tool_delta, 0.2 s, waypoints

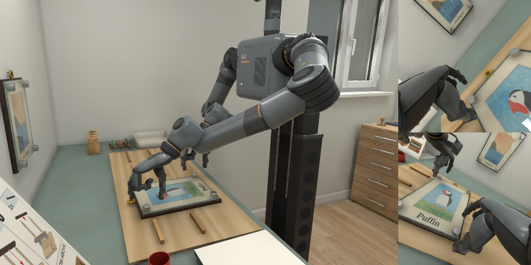R -18 354 938, 4 98 -18, -96 -2 -29, 44, tips 16 5 124, 27 87 125, 6 44 75, -13 40 67. L -152 355 694, -5 98 -17, 97 9 23, 44, tips 16 -5 124, 27 -87 125, 6 -44 75, -13 -40 67. Base. Camera 425, 0 23 97, 100 0 0

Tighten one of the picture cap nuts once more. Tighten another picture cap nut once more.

R509501498502483463501t500499500i500501500m500500501r500500500 L495496497490513467501t500501500i500500500m500500500r500500499 B500500500
